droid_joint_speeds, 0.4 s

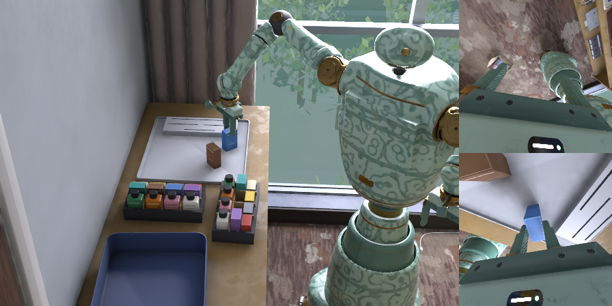R joints 37 110 -69 108 113 -58 20, 256 -579 89, 0 0 -100, -9 -100 0, 30. L joints 37 99 -28 143 128 -102 80, 284 357 217, 0 0 -100, 0 -100 0, 110. Torso joints 326. Base. Camera 1547 914 1352, -54 -62 -57, -76 65 0

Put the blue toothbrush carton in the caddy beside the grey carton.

[0.04, 0.23, 0.19, 0.10, 0.29, -0.25, -0.03, 0.75, 0.00, 0.00, 0.00, 0.00, 0.00, 0.00, 0.00, 0.00, 0.000, 0.000, 0.000, 0.000]
